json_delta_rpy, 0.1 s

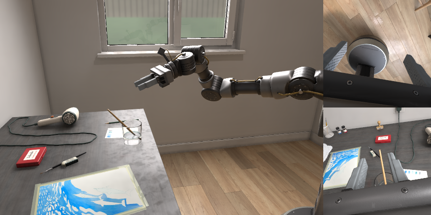R 439 -776 246, 78 -53 -34, -56 -83 3, 40. L 527 -2 216, 0 0 -100, 0 -100 0, 110. Camera 1122 -213 472, -78 -53 -34, -56 83 0

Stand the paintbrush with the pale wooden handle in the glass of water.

{"done": true}
